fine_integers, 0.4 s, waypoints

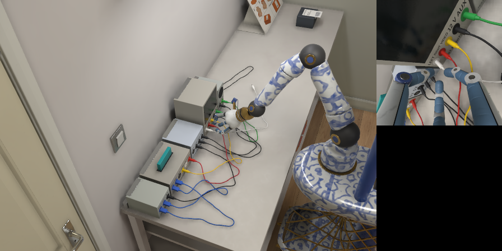R 613 -5 912, 73 0 -68, -68 -1 -73, 22, tips 0 -19 146, 16 10 146, -16 10 146. Base. Camera 68 1230 2287, 35 -61 -71, -90 -43 -8
61262,-495,91189,-17491,17234,-7574,2229,0,-1914,14605,1639,993,14630,-1648,972,14641,0,0,0

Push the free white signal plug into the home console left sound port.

60171,-1360,92192,-17455,17470,-7581,2101,0,-1782,14597,1441,824,14549,-1433,818,14508,4,1,0
